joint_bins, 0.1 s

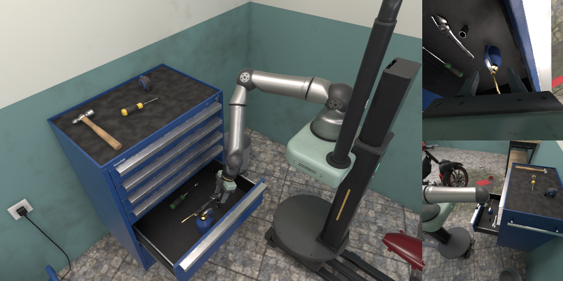R joints -12 87 41 108 45 -36 -98, 334 387 226, 14 31 -94, -92 40 0, 56. Torso joints 528. Base. Camera -278 1021 1374, 53 -52 -67, -73 -68 -5

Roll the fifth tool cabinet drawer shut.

131 137 136 137 119 105 145 129 130 128 128 128
